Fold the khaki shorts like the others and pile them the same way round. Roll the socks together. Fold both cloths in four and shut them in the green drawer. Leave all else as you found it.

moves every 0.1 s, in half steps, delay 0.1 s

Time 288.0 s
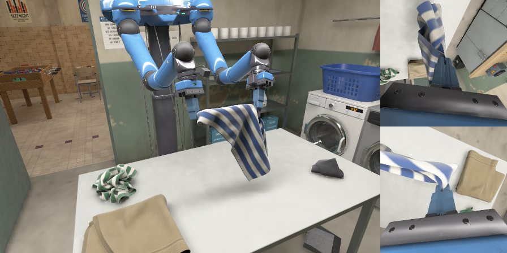C522 R501568432515593466440482422003e454549513 L563568457489584447551459424003e541554554

hold
hold
hold
hold
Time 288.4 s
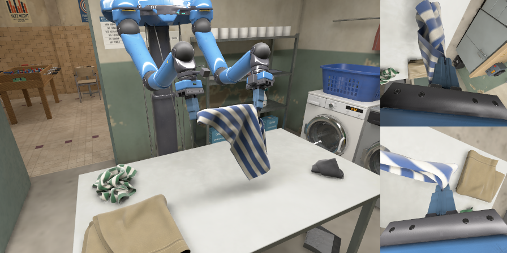C522 R501568432516593466440482422003e454549513 L563568457489584447551459424003e541554554

hold
L502498502
hold
hold
hold
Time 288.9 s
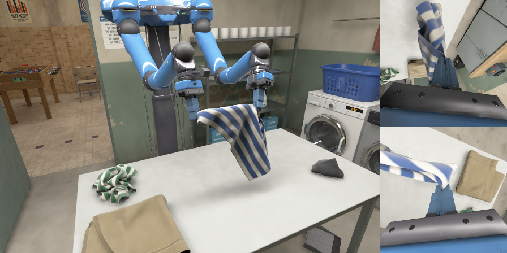C522 R501568432516593466440482422003e454549513 L563568457489584447551459424003e541554554

hold
hold
hold
hold
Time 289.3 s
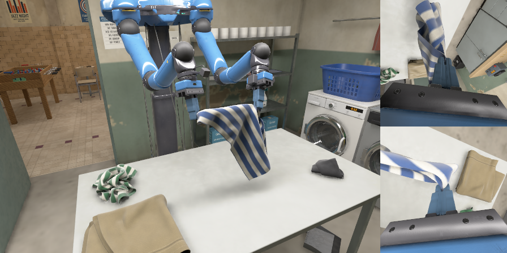C522 R501568432516593466440482422003e454549513 L563568457489584447551459424003e541554554

L502500502500500502508
L504500503497500506500
L506498503497500506500
L505498505497500506500
L507498505497500508500
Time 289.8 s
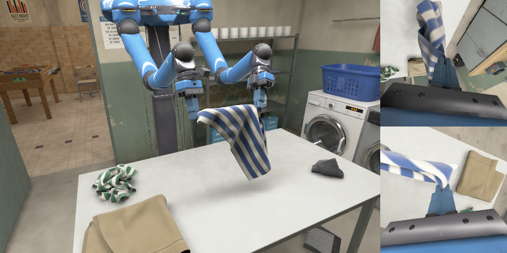C522 R501568432516593466440482422003e454549513 L563568457487583446552459425003e542554555

L509500506497500508500
L509500506497500506500
L509500506497498506500
L509498506497498508500
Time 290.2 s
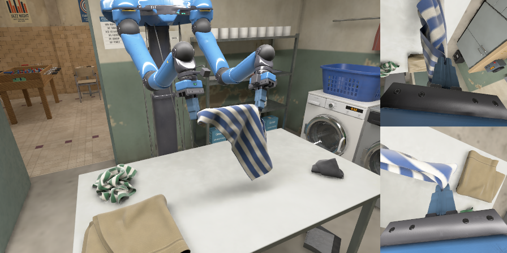C522 R502568433516593466440482422003e454549513 L564568458481581444554460425003e543555556

L511498506497500508500
L513500506497498506500
L511500506497498506500
L509498506497500506500
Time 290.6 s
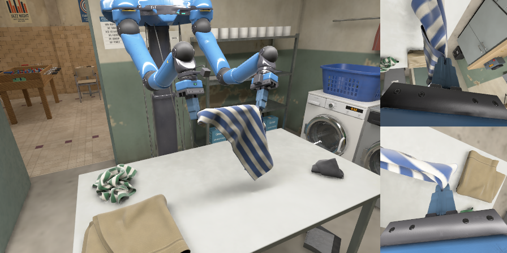C522 R502568433516593466440482422003e454549513 L565568458477578442556462427003e545555557

L509498506497498506500
L509498506497498506500
L508498503499500506500
L504498503499500504500
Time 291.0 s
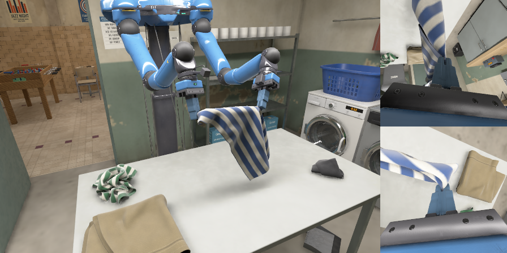C522 R502568432516593466440482422003e454549513 L566568459473575440558463428002e546555558

hold
hold
hold
hold
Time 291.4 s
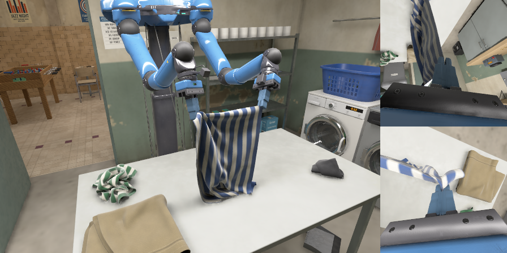C522 R502568432516593466440482422003e454549513 L567568459471574439559464428002e547555558

hold
hold
hold
hold
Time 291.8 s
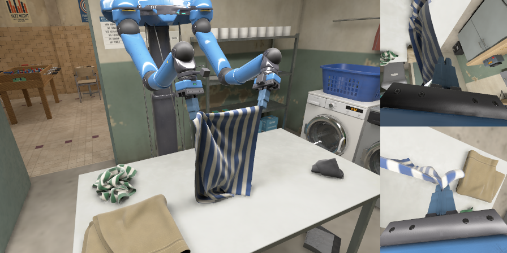C522 R502568432516593466440482422003e454549513 L567568459471574439559464428002e547555558

hold
hold
hold
hold
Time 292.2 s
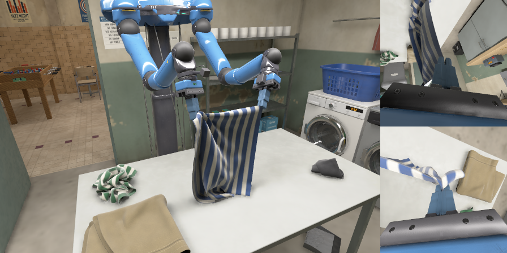C522 R502568432516593466440482422003e454549513 L567568459471574439559464428002e547555558

hold
hold
hold
hold
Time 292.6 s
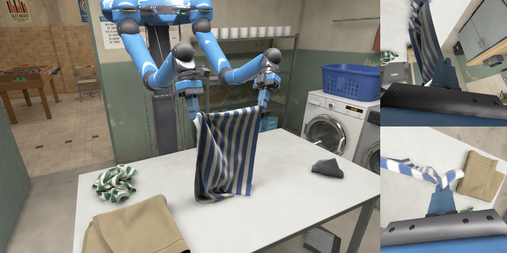C522 R502568432516593466440482422003e454549513 L567568459471574439559464428002e547555558

hold
hold
hold
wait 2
R499478496494498501500 L502478498497496495490
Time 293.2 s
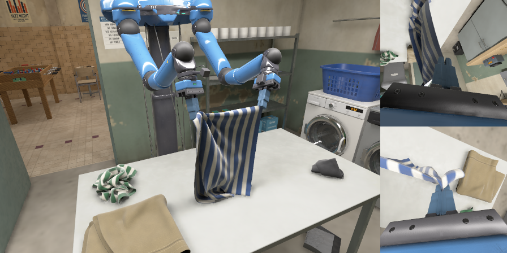C522 R502568432516593466440482422003e454549513 L567568459471574439559464428002e547555558

R499454494488496500500 L505454495495494493500
R499436492486494500500 L505436495493494493500
R501426492486494498500 L503424494493494493500
R502418490488494498500 L503418492493494493500
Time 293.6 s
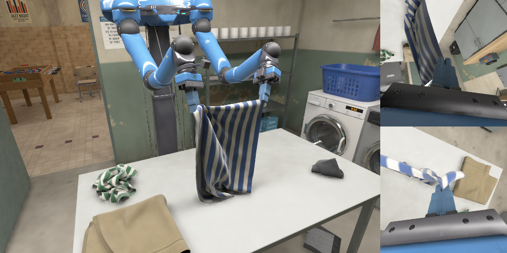C522 R502560431517590460442477422003e455548512 L567560457476573436560459431002e547554557

R502414488488494500500 L504414491493494495500
R502412488486494500500 L504412489493494495500
R504414491486494500500 L504414489493494493500
R503420492486494500500 L503420492493494493500
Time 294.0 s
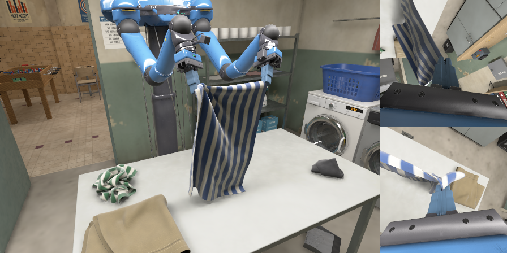C522 R503542429521586453446470422003e457542508 L568542455482570431560453436002e548548552

R501430492488494498500 L503430494493494493500
R501442494488494498500 L503442494491494492500
R501456494488494500500 L501456494493494495500
R501476496492496501500 L501476496496496497500
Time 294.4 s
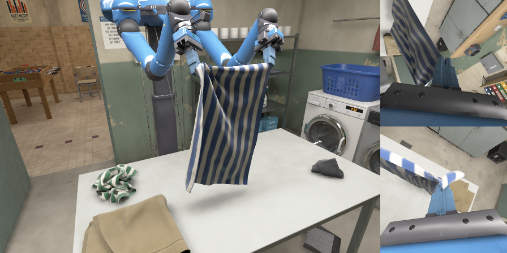C522 R504526427524581446449463422003e459536506 L569526453489567427560446441002e549542548

hold
R500500500
hold
hold
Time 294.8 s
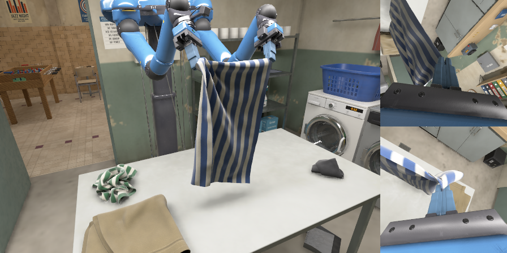C522 R504523426525579444451460423003e459535505 L569523453491566426561445443002e549541547

hold
L499498504
R497500504 L501498504
hold
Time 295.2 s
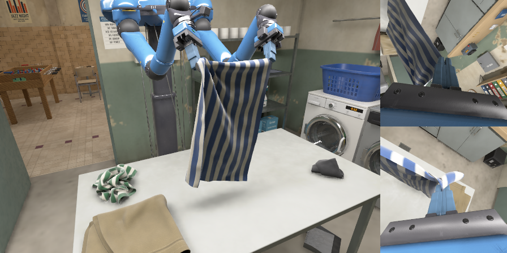C522 R504523427525579444451460423003e459535505 L569523453491566426561445443002e549541547

hold
hold
hold
hold
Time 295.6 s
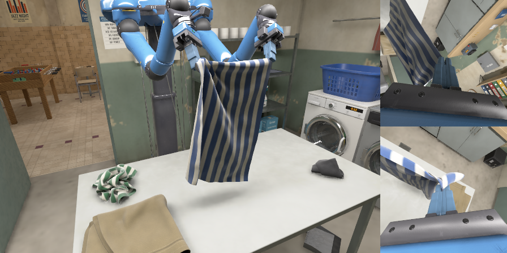C522 R504524427525579444451460422003e459536505 L569523453491566426561445443002e549541547

hold
hold
hold
hold
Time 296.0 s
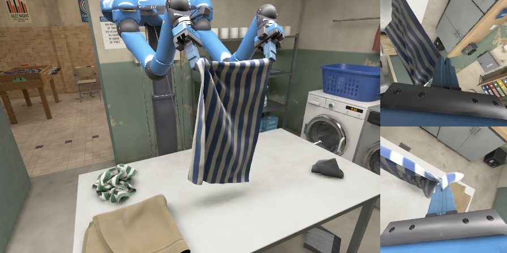C522 R504524427525579444451460423003e459536505 L569523453491566426561445443002e549541547

hold
hold
hold
hold
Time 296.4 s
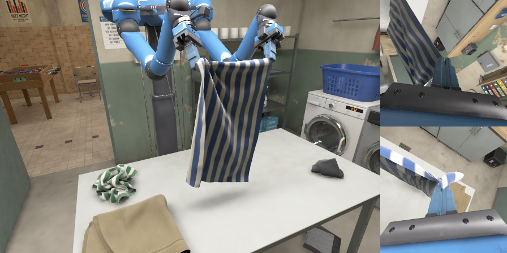C522 R504524427525579444451460423003e459536505 L569523453491566426561445443002e549541547

hold
hold
hold
hold
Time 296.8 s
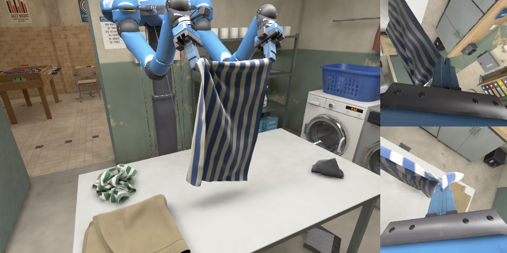C522 R504524427525579444451460423003e459536505 L569523453491566426561445443002e549541547

hold
hold
hold
hold
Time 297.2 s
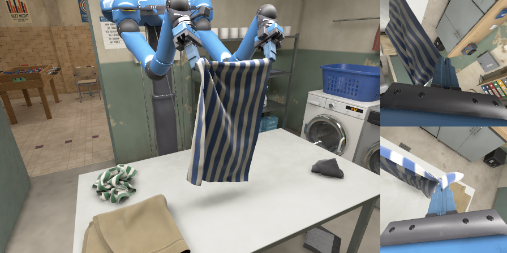C522 R504524427525579444451460423003e459536505 L569523453491566426561445443002e549541547

hold
hold
hold
hold
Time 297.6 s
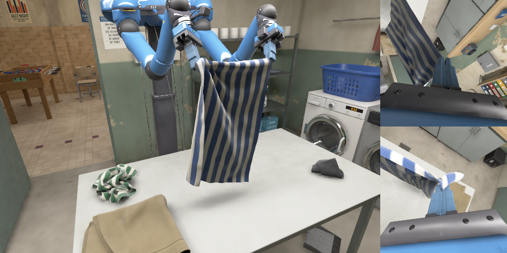C522 R504524427525579444451460423003e459536505 L569523453491566426561445443002e549541547

hold
hold
hold
hold
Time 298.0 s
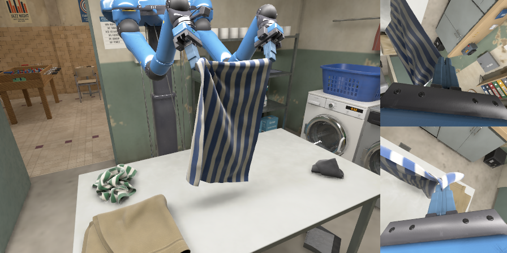C522 R504524427525579444451460423003e459536505 L569523453491566426561445443002e549541547

hold
hold
hold
R504512487507510497500 L506512487503500496500
R511526473514518492500 L513528474507502495500
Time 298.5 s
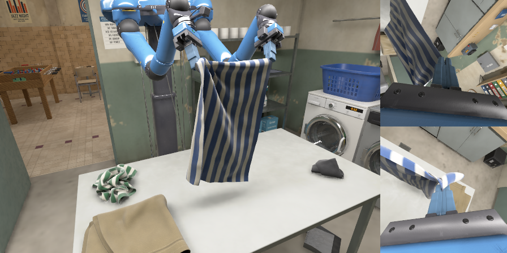C522 R504524427525579444450461423003e459536505 L569523453491566426560445443002e549541547

R517538464516520493500 L517538462509502497500
R520542457516520493500 L520544457507502497500
R517546460516520493500 L520546459507502495500
R513548470514520492500 L516548468507502495500
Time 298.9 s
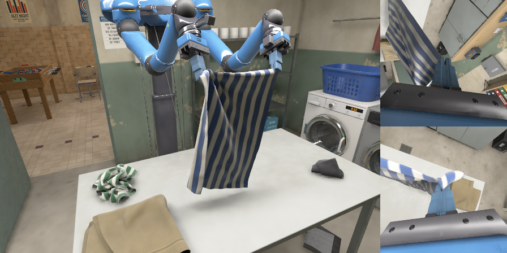C522 R508533418521585451437474427003e460530503 L573532444491571430558447438002e549537544

R507546485511516494500 L509546485507502495500
R500546498509510497500 L502548500
R494550509506506499500 L496552509502500498500
R493554515506502501500 L495554515
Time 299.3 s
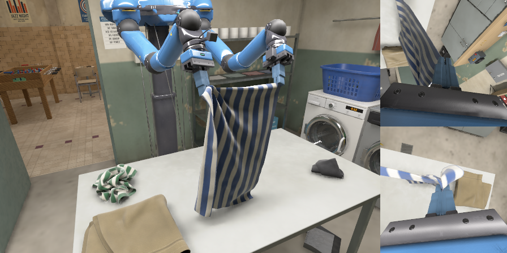C522 R509544415519588456429482432003e460527501 L574544441491574434555448435002e549536544

R491554519 L495554519502500500500
R490552521504500503500 L492554521
R488550522506502503500 L491550525
R487544526 L489544528
